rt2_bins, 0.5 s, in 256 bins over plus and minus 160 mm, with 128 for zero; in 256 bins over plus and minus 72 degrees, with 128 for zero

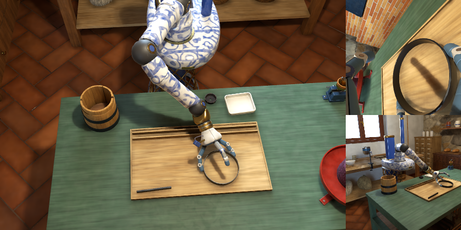R 671 134 63, 82 33 -47, -44 -17 -88, 139, tips 0 -66 146, 76 37 140, -74 35 141. Base. Camera 1311 -118 1442, -54 4 -84, 8 100 0

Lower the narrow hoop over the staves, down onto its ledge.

0 128 127 136 128 128 128 32 128 128 128 120 127 127 136 129 127 128 128 128
